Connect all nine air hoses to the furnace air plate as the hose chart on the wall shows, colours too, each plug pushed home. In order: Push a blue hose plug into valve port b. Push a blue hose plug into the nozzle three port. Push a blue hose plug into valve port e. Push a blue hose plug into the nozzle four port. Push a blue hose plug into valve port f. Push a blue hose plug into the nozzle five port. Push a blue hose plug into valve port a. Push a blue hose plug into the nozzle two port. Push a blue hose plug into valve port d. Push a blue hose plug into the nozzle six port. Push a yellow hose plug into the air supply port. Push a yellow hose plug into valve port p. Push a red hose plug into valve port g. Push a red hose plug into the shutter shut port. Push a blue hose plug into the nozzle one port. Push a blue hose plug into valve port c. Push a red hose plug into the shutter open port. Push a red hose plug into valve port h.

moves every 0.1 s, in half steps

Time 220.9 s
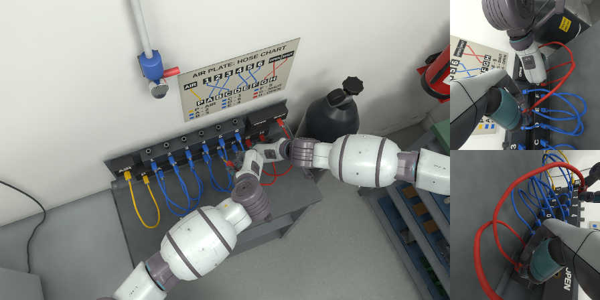C567 R541805386503571570404522482005t518540653i525575655m509555579e656707316 L513778355451581533450505413000t520456653i525427655m509444579e440737239

R505442444t502497500m500498509 L496500499500506500500
R512434438m500498509e546470486 L494500498500512500500
R522432434498502499500m500500506 L495500496500518500500
R535432434497504501500t501501500m500502504 L499498497500522500500
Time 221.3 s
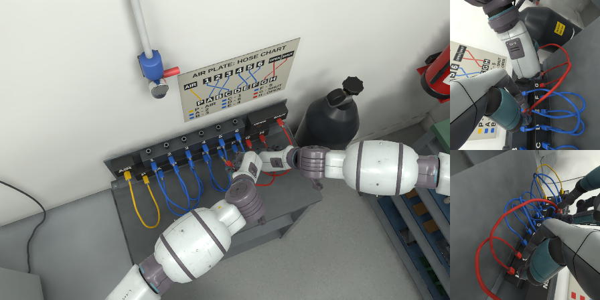C567 R544791373503571570404522482007t520538653i524578655m509554589e666701313 L512778355454581538442505419000t520456653i525427655m509444579e437735237

R551446437496508505500m500500503 L514504501501524498500
R567456445497514507500m500500503 L529504509501524498500
R583468454496520511500 L549506517500526500500
R593478457495524513500 L562508523500526500500
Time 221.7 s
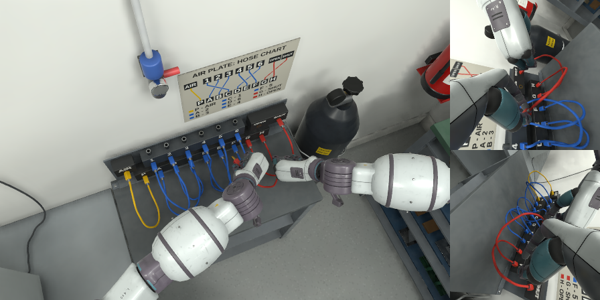C567 R559782362506574567401515493006t521539653i524578655m509554592e682699304 L520779357462580546428505431000t520456653i525427655m509444579e436733238

R600486460494526515500 L570510524498524499500e526488538
R603488459494528515500m500500501 L573510523498524499500e529488542
R602486461493528517500 L572508525500524500500e531488541
R600488460494528515500 L572512525501524498500e535490538
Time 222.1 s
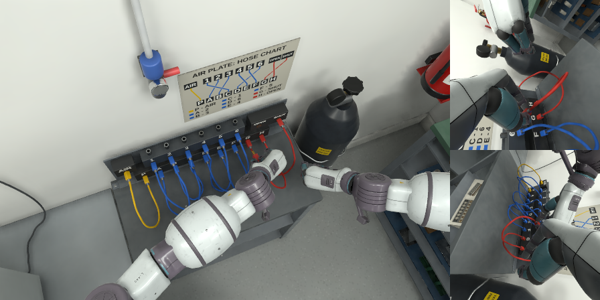C567 R580779353510578562401503512006t521539653i524578655m509554593e701697288 L536782362470581551417504444000t520456653i525427655m509444579e443731246

R592488464495526513500 L563510532501522498500
R581490470496522511500 L549512539501520498500
R561494477496516509500 L528516548498516499500
R543496485497512507500 L509516558500510500500
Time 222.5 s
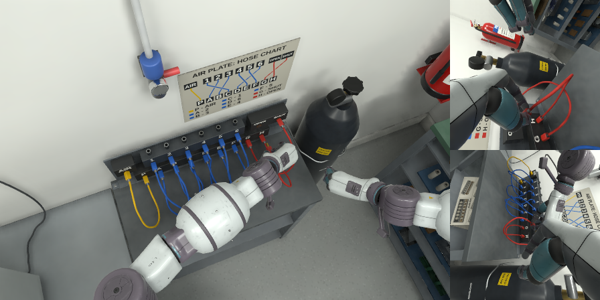C567 R596777347513580558404496526006t521539653i524578655m509554593e713691274 L545784372477581554411504455000t520456653i525427655m509444579e450728254

R522498494 L492514564501504498500
R508500497 L483516558
L480508550
L485506537500502500500
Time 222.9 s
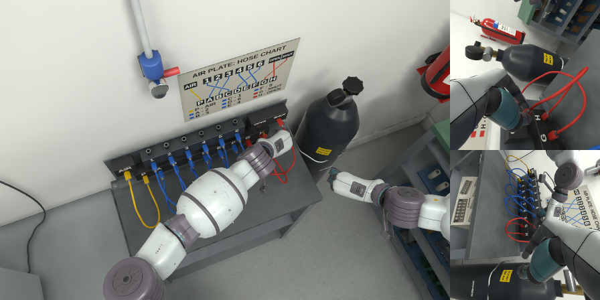C567 R597777346513581557404495528006t521539653i524578655m509554593e715690271 L542787383478581554410505456000t520456653i525427655m509444579e455725260

L490506524
L494502515
hold
hold
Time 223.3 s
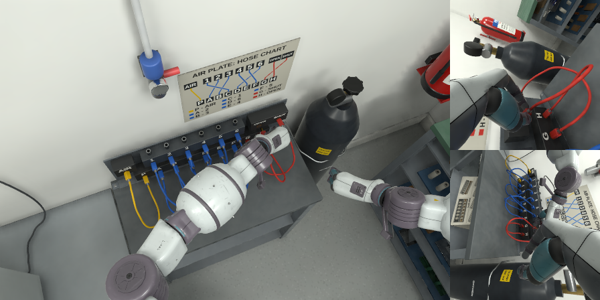C567 R598777346513581557404495528006t521539653i524578655m509554593e715690271 L541788386478581554410505457000t520456653i525427655m509444579e457723261

hold
hold
hold
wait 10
L497500503500498500500
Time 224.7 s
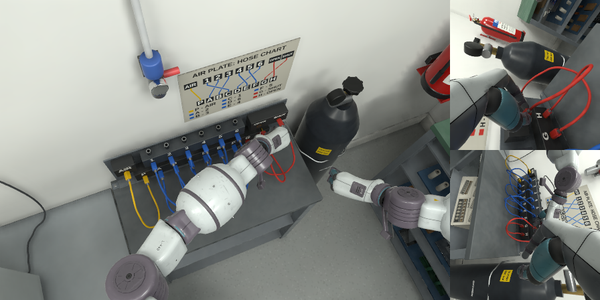C567 R598777346513581557404495528006t521539653i524578655m509554593e715690271 L541788386478581554410505457000t520456653i525427655m509444579e456723261

L495502507502498501500
L494502509502498501500
L494502509
L494500509
